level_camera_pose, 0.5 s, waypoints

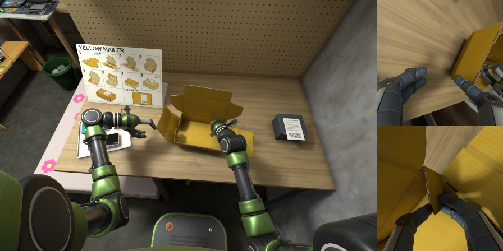R 141 796 451, 8 88 47, 57 35 -75, 0, tips 0 -9 146, 12 4 144, -12 8 146. L -185 746 422, 55 83 12, 81 -56 17, 50, tips 0 34 145, 12 -33 147, -12 -33 147. Base. Camera 829, 0 86 52, 100 0 0
R535699363508588547557535425000t500500500i500500500m500500500 L454687356555583512581444517050t500500500i500500500m500500500 B500500500

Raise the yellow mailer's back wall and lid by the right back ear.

R535701363507588546557535425000t500529482i500477488m500490496 L454688355555583512581444517051t500501501
